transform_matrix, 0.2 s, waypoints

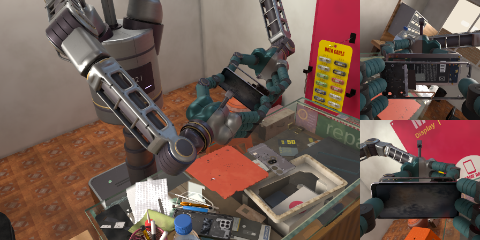R 735 62 1167, -37 93 -1, 80 31 -51, 124, tips 0 -79 232, 37 74 234, 0 74 234, -37 73 234. L 697 154 1162, 38 -92 0, -80 -33 51, 125, tips 0 82 232, 37 -71 235, 0 -71 235, -37 -71 235. Camera 1408 -581 1659, -72 45 -52, 57 81 -9
right matrix: 0.470 0.803 -0.367 0.735 0.193 0.313 0.930 0.062 0.861 -0.508 -0.008 1.167; gripper: 0.124; thumb: 0.000 -0.079 0.232; index: 0.037 0.074 0.234; middle: 0.000 0.074 0.234; ring: -0.037 0.073 0.234
left matrix: 0.468 -0.796 0.384 0.697 0.198 -0.328 -0.923 0.154 0.861 0.509 0.004 1.162; gripper: 0.125; thumb: 0.000 0.082 0.232; index: 0.037 -0.071 0.235; middle: 0.000 -0.071 0.235; ring: -0.037 -0.071 0.235

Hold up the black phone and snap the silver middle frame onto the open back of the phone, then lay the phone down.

right matrix: 0.470 0.802 -0.368 0.734 0.192 0.314 0.930 0.062 0.861 -0.508 -0.007 1.167; gripper: 0.109; thumb: 0.000 -0.061 0.232; index: 0.037 0.064 0.234; middle: 0.000 0.064 0.234; ring: -0.037 0.063 0.234
left matrix: 0.468 -0.796 0.384 0.697 0.199 -0.329 -0.923 0.154 0.861 0.509 0.004 1.162; gripper: 0.110; thumb: 0.000 0.061 0.232; index: 0.037 -0.061 0.235; middle: 0.000 -0.060 0.234; ring: -0.037 -0.061 0.235
